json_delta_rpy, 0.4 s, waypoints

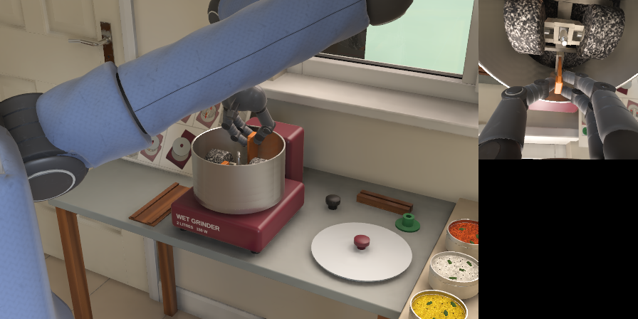R 450 -785 204, 24 -28 -93, 78 62 1, 8, tips 0 -15 177, 15 16 178, -15 14 178. Base. Camera -814 -158 867, 81 -38 -46, -43 -90 -2

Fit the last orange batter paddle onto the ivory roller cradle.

{"arm": {"position": {"x": 0.2, "y": 0.6, "z": -11.2}, "rotation": {"roll": 0.2, "pitch": 0.3, "yaw": -0.3}, "grip": 0.00, "thumb": {"thumb_x": 0.0, "thumb_y": 15.5, "thumb_z": -7.4}, "index": {"index_x": 0.0, "index_y": -10.1, "index_z": -3.5}, "middle": {"middle_x": 0.0, "middle_y": -15.7, "middle_z": -6.7}}}
